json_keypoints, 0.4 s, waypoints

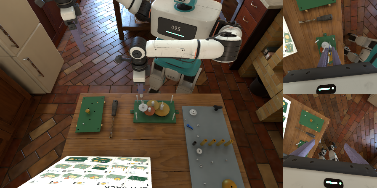R 450 -361 357, -1 0 -100, -68 -73 0, 128. L 466 -30 189, 0 0 -100, -88 -47 0, 16. Base. Camera 844 210 812, -47 -30 -83, -49 87 -3
{"right": {"points": [450.7, -361.4, 476.9, 500.6, -307.0, 356.7, 399.6, -415.3, 357.0]}, "left": {"points": [466.3, -29.8, 309.3, 449.9, -38.3, 189.4, 481.7, -21.2, 189.3]}, "base": [0.0, 0.0, 0.000]}

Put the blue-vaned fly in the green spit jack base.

{"right": {"points": [450.6, -361.2, 477.0, 500.4, -306.8, 356.9, 399.5, -415.0, 357.1]}, "left": {"points": [465.6, -29.6, 278.7, 456.3, -34.7, 158.8, 474.0, -25.2, 158.7]}}
